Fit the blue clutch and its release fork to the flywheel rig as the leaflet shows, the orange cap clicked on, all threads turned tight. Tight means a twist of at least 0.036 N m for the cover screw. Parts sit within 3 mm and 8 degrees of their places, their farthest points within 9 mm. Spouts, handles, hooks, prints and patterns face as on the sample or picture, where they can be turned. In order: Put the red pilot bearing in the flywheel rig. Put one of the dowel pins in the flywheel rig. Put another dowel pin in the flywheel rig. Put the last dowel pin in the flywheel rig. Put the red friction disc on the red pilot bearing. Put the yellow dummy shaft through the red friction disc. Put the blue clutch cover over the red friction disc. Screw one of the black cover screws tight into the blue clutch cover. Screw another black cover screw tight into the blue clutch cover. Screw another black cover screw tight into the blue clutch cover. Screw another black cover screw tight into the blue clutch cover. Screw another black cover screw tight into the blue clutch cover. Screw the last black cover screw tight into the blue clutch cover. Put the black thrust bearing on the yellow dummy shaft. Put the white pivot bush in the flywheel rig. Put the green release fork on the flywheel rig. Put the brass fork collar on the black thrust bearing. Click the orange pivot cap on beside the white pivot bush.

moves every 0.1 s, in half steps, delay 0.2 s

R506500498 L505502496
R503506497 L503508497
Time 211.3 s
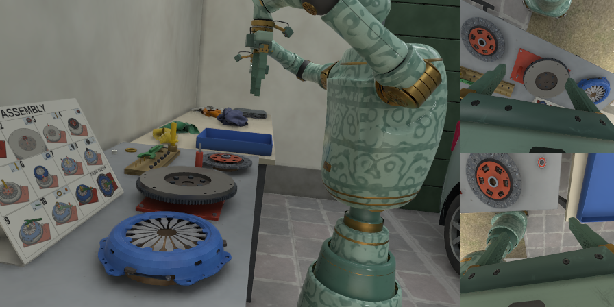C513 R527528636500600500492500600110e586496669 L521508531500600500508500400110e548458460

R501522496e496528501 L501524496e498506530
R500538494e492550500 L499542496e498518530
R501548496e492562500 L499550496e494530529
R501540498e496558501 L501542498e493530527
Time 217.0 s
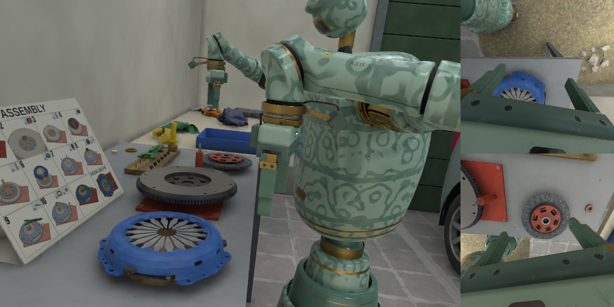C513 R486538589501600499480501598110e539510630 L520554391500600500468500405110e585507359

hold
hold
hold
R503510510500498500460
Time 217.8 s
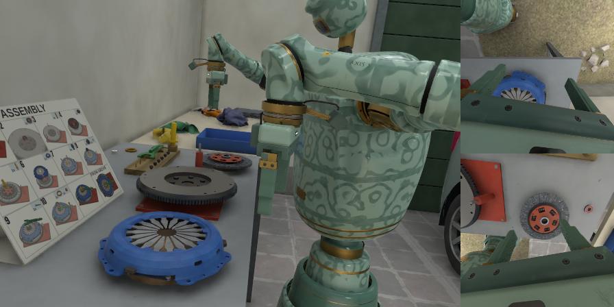C513 R486541592501600499478501597070e542513631 L521553392500600500468500405110e585507359

R509564578501486502500
R510566580501484502500
R510566582502484501500
R511566584502484501500
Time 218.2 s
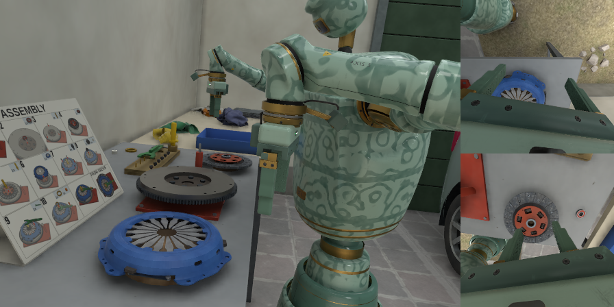C513 R488553607500600499468501595054e553522632 L521553392500600500468500405110e585507359

R511568584502484501500e531552491
R511568584501484502500e526546491
R509568583501484502500
R510568582502484501500
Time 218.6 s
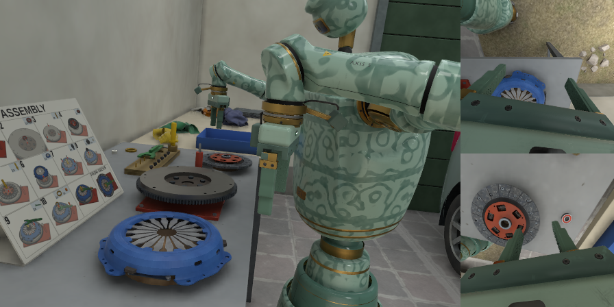C513 R491567624500600499457501590054e560532631 L521553392500600500468500405110e585507359

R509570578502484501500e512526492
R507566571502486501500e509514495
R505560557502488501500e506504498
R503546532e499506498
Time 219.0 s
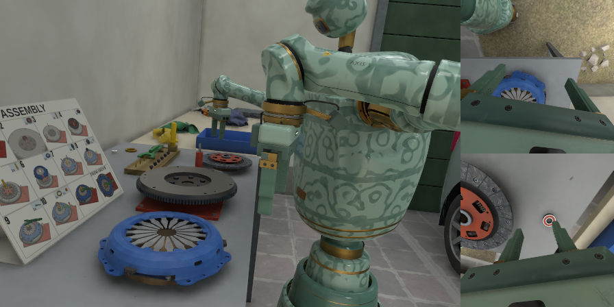C513 R493581640500600499447501585054e563537629 L521554392500600500468500405110e585507359

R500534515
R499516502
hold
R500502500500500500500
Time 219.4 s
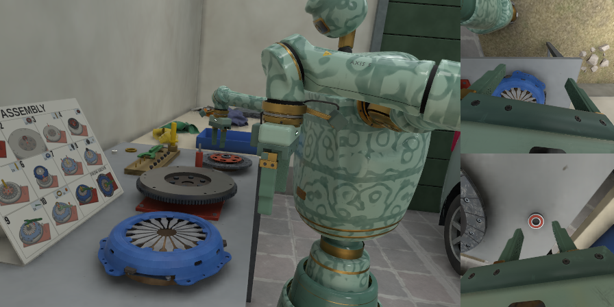C513 R494590646500600500443500582054e563539629 L521553392500600500468500405110e585507359

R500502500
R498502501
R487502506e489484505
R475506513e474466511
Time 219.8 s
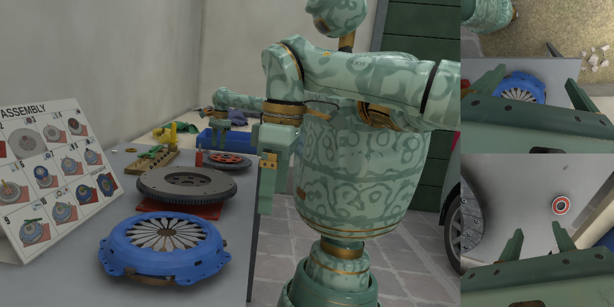C513 R494590646500600500443500582054e563539629 L521553392500600500468500405110e585507359

R455510523500498500500e448448515
R442514529e431434513
R445508526e436434508
R462506519e449452502
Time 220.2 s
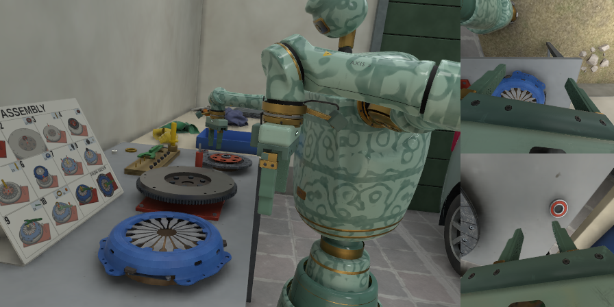C513 R487591650501600500443501582054e554529631 L521553392500600500468500405110e585507359

R480502510e475476499
Re492492500
hold
hold
